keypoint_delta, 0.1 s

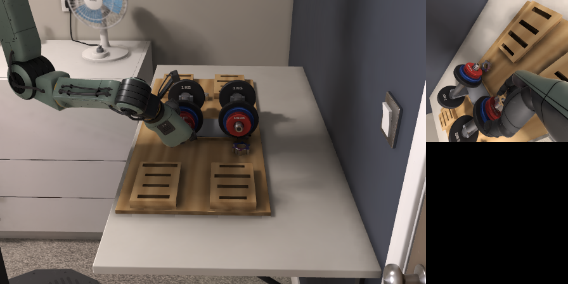R -80 621 1268, 8 26 96, 52 81 -26, 45, tips 20 13 148, 20 101 150, 8 53 90, -13 48 80. Base. Camera 738, 0 48 88, 100 -1 0

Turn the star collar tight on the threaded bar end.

R487515501498496502502504499t500500500i498500500m500500500r500500500 B500500500
